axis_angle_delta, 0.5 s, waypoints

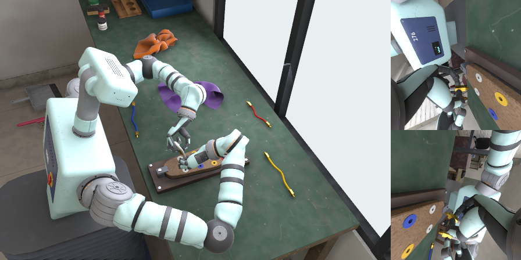R 401 -94 95, -28 74 -61, -93 -36 0, 2, tips 18 28 90, 15 48 92, 5 38 53. L 405 -60 94, -1 -79 -61, 100 -1 0, 2, tips 15 -27 92, 22 -47 92, 6 -38 53. Base. Camera 149 -820 1084, 25 62 -74, 93 -38 0

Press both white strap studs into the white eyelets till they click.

right position: 0.0 0.2 -2.2; rotation: 0.92 0.39 0.02 3.6; gripper: 0.0; thumb: 0.0 1.0 -0.5; index: 0.2 -0.9 -0.5; middle: 0.0 0.0 0.0
left position: 0.0 -0.1 -2.1; rotation: -1.00 0.05 0.06 3.7; gripper: 0.0; thumb: 0.1 -1.3 -0.8; index: -0.5 1.0 -0.6; middle: 0.0 0.1 0.1
base: 0.0 0.0 0.0
